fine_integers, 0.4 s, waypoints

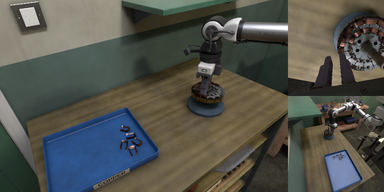R 711 -68 126, -1 1 -100, 71 -71 -1, 16. Base. Camera 202 284 522, 79 -18 -58, -26 -97 -5
71131,-6776,12586,-28942,-12014,39,1574,0,0,0

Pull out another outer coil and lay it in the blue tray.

71358,-8650,10057,-28962,-12039,81,1574,-6,-3,0
